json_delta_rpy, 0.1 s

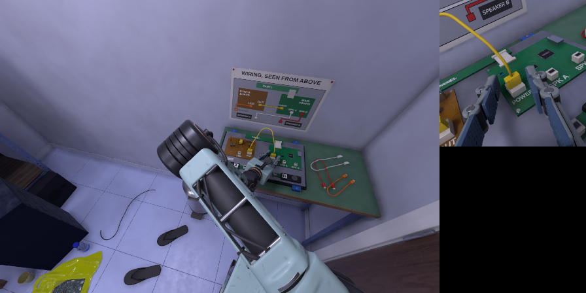R 538 211 58, 93 -14 -35, -15 -99 -1, 40. Base. Camera -14 174 741, 54 32 -78, 51 -86 0

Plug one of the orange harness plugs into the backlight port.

{"arm": {"position": {"x": -5.4, "y": 0.2, "z": -1.5}, "rotation": {"roll": 0.2, "pitch": 0.7, "yaw": 0.0}}}
